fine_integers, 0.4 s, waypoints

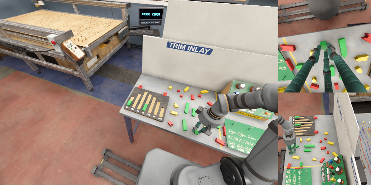R 372 -60 22, -1 1 -100, -55 84 1, 27. Base. Camera 13 196 680, 60 23 -77, 35 -94 0
37188,-6043,2170,8957,-30047,-114,2677,0,0,0

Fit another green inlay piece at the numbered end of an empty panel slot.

37136,-6087,4327,9062,-30012,-99,2394,6,59,-1
